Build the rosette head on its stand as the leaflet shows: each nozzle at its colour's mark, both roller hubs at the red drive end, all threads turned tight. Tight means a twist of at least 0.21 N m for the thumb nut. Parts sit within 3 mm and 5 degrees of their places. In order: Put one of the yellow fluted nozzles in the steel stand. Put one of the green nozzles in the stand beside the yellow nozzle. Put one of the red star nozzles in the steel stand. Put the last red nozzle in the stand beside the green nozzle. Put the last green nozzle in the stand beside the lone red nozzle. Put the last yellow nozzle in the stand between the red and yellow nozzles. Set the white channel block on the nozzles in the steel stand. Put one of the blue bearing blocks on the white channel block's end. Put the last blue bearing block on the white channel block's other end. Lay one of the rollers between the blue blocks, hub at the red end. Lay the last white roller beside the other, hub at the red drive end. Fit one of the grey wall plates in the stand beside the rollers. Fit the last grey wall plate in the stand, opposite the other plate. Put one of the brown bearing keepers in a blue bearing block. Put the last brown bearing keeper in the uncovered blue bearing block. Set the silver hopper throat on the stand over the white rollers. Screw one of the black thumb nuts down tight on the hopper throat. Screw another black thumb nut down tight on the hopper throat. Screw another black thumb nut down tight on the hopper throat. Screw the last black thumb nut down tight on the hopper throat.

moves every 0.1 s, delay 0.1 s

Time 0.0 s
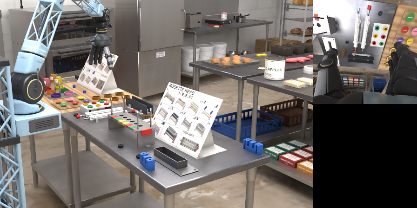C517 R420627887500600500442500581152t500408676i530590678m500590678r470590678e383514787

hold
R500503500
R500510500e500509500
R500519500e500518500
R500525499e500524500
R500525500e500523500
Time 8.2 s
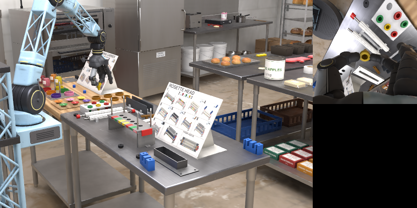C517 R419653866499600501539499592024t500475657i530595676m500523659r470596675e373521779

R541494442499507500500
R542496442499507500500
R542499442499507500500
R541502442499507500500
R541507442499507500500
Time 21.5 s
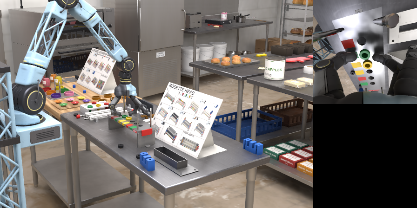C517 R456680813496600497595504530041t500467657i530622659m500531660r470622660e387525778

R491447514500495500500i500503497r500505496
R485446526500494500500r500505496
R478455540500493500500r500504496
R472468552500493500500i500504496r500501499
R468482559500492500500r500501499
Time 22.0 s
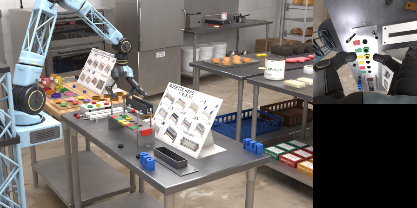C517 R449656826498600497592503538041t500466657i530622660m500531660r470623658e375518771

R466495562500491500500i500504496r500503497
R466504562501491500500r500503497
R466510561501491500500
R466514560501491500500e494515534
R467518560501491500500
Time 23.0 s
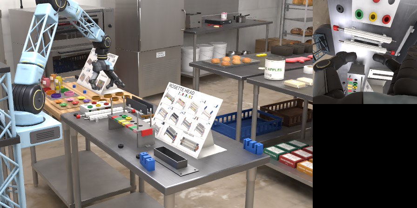C517 R417666886499600498577502564041t500466658i530622660m500531660r470622659e371535804

R470531555502492500500
R472532551502494500500
R475533546502495500500
R481529536502496500500
R489524522502497500500
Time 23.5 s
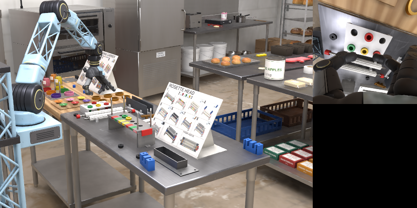C517 R403682912500600499569501573041t500466658i530622660m500531660r470622659e369551823

R496516510
hold
hold
hold
hold
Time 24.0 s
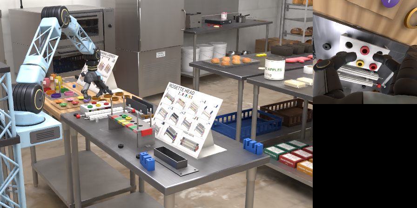C517 R401687916500600500567500574041t500466658i530622660m500531660r470622659e369554825

R500505500
R500511500
R500518499
R500519499
R500516499
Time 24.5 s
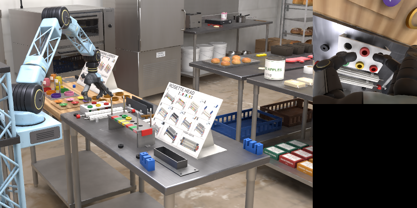C517 R401692916500600500567500574041t500466658i530622660m500531660r470622659e370556827

R500510500
R500504500
hold
hold
Rt500504500i500503497m500497500r500503498
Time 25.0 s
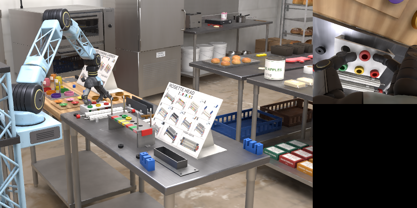C517 R401696916500600500567500574041t500466658i530622660m500531660r470622659e370558828

Rt500508500m500494500
Rt500511500m500490500
Rt500511500m500489500
Rt500504498i500502498m500492497r500498502
Rt500508495i500499501m500483491r500493506
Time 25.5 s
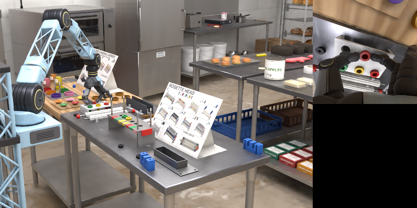C517 R401696916500600500567500574026t500475658i530621661m500525661r470624657e370558828

Rt500512492i500495504m500476485
Ri500493506m500478487r500492506
R500495500t500515493i500492506m500476488r500492506
R500486500t500515493i500493505r500492506e494494496
R501473498i500495503r500492505e493487491
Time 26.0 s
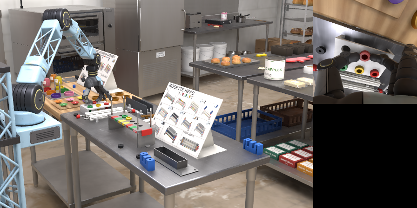C517 R401694916500600500567500574024t500475657i530610669m500523659r470613666e370557827

R502461496r500492505e495481485
R508455487500501500500i500501499m500476487r500492505
R516454474r500492505
R523457460499502500500r500492505
R528461451499503500500
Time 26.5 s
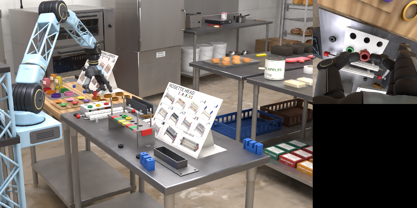C517 R406673907500600501569499573024t500475657i530603673m500523659r470601674e369543815

R530466446499503500500
R532470444499503500500
R534473443499503500500r500500499
R534476442499503500500
R534477441499504500500
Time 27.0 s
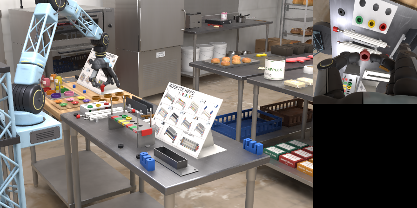C517 R421658879500600501572499569024t500475657i530603673m500523659r470597675e372528793

R534479441499504500500t500515492r500497501
R534481441499504500500
R535483441499504500500
R535484440499504500500
R535486439499503500500
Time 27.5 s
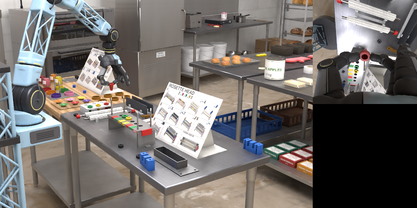C517 R438649849501600501577499564024t500475657i530603673m500523659r470595676e373519774

R535490439499503500500
R535492440499504500500
R535496439499504500500
R535499439499504500500
R535506439499503500500
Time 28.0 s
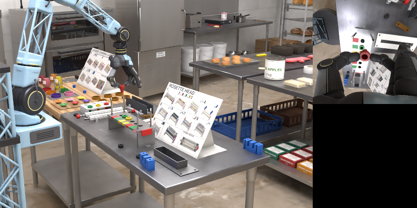C517 R455645818500600501581500559024t500475657i530603673m500523659r470595676e374515760

R535512441499503500500e510501495
R532524445499503500500
R528536451499503500500
R523546461500503500500
R516550473500502499500
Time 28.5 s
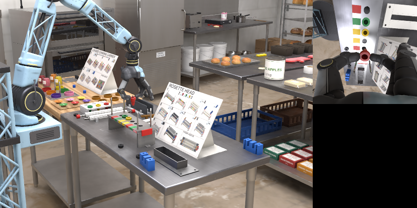C517 R470659792499600500584501555024t500475657i530603673m500523659r470595676e384518761

R508545485500502499500
R502534494
R501520499
R500509500
hold
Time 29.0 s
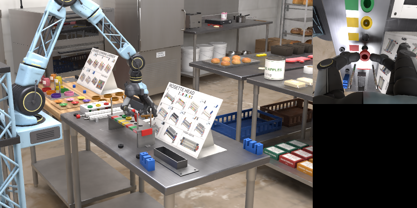C517 R472674788500600500584500553024t500475657i530603673m500523659r470595676e393522766

hold
hold
R500505501498500500500
R500512501497500501500
R500519501
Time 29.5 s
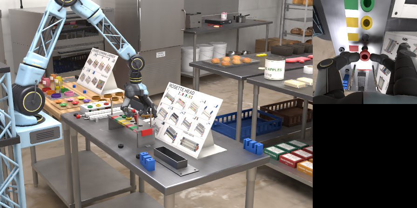C517 R472675788500600499584501554024t500475657i530603673m500523659r470595676e393523767

R500521500499500501500
R500517499
R500511500t500512495i500504498m500481491
R500506500500500500500t500504498i500501499m500493497
Rt500499500i500501500m500499500
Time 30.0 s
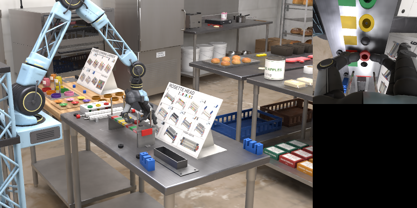C517 R472684788498600497584503553024t500475658i530605673m500523659r470595676e399527772

R500501500i500499501m500501500
Rt500499500i500496503
Rm500501500
Rt500497500i500502499m500502500r500504498
Rt500494500i500510494m500506500r500512494
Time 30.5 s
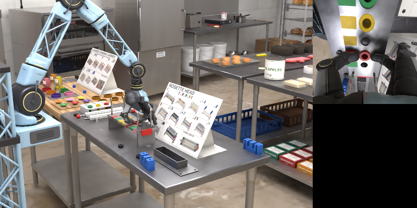C517 R472684788498600497584503554029t500473658i530600675m500525660r470595676e399527772

Rt500493501i500512492m500506500r500520489
Rt500496500i500516489m500504500r500520488
Ri500510493m500501500r500516489
R500495500t500499500i500511491m500501500r500511491
R500485500i500508493r500507494
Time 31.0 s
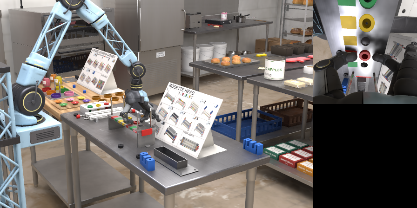C517 R472683788498600497584503554040t500467658i530618663m500531660r470620661e399527771

R499470502500498500500i500505496
R496455507500496500500r500503498
R492447517500494500500i500505496
R487447530500492500500i500503497
R481456544500491501500
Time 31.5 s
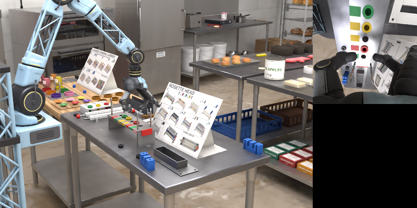C517 R469662794499600498580502560041t500466658i530623658m500531660r470624658e386519764

R476468556500490501500i500502498
R473482562500489500500r500502498
R472492565500489500500i500504496
R472500565500489500500e495506524
R472506565501488501500e497509528
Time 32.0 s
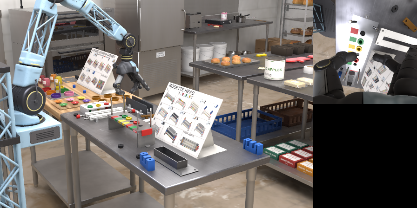C517 R457653824500600497568502573041t500466658i530622659m500531660r470623659e380519769

R472510565501488500500r500503497
R472513564501488500500i500504496
R472515563501488500500
R473518562502488501500
R473520562502488500500
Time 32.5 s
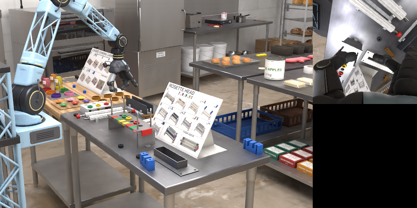C517 R443660857500600498551502586041t500466658i530622660m500531660r470622659e380526785

R473521562502488500500
R473523562501489500500
R474524561501489500500
R474526560502490500500
R475528559502490500500
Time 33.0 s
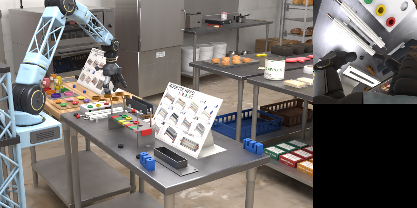C517 R430671888500600498533502594041t500466658i530622660m500531660r470622659e381539805

R476529555502491500500e497532539
R479531550501493500500
R484528539502495500500
R491523524502496500500
R497514511
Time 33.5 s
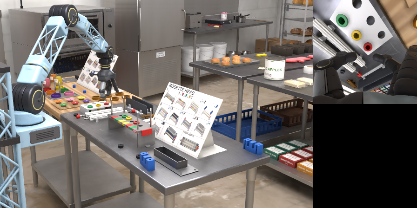C517 R421685910500600499523501597041t500466658i530622660m500531660r470622659e381552820

R499506503
hold
hold
hold
R500500500
